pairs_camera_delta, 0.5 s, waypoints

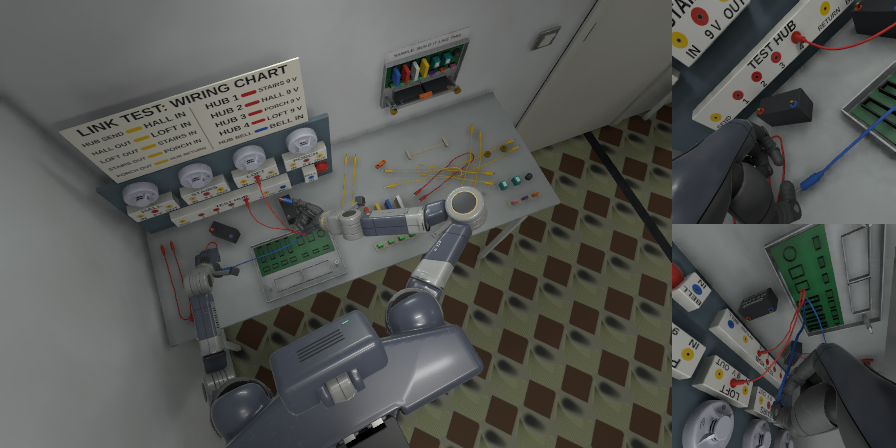R -124 -62 1295, -79 -56 25, -12 54 83, 0, tips 15 37 124, 16 54 126, 7 45 63, -10 42 57, -22 41 52. L -407 146 1467, 3 37 93, 21 91 -37, 10, tips 18 -29 106, 18 -65 108, 6 -44 75, -10 -40 66, -21 -39 60. Base. Camera 1474, -3 -36 -93

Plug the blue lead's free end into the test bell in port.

R: position x=+0 y=+0 z=-1 grip=+1 thumb thumb_x=+1 thumb_y=+9 thumb_z=-3 index index_x=+1 index_y=-9 index_z=-3 middle middle_x=+0 middle_y=+0 middle_z=+0 ring ring_x=+0 ring_y=+0 ring_z=+0 little little_x=+1 little_y=-1 little_z=+1 | L: position x=+2 y=+5 z=+16 rotation rx=+0.5 ry=-0.1 rz=+0.0 grip=+1 thumb thumb_x=+0 thumb_y=+1 thumb_z=+1 index index_x=+1 index_y=+0 index_z=+0 middle middle_x=+0 middle_y=+0 middle_z=+0 ring ring_x=+0 ring_y=+0 ring_z=+0 little little_x=+0 little_y=+0 little_z=+0 | base forward=+0 left=+0 turn_left=+0.0
